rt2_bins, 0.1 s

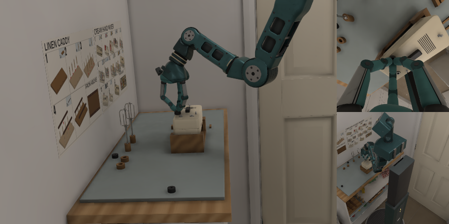R 484 -183 155, 0 -1 -100, -97 -25 0, 3, tips 0 -10 150, 9 5 151, -8 5 151. Base. Camera 311 1291 527, 13 -96 -25, -99 -12 -8

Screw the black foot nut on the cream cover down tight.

0 128 128 130 127 128 96 226 128 127 129 129 128 128 128 128 128 128 128 128
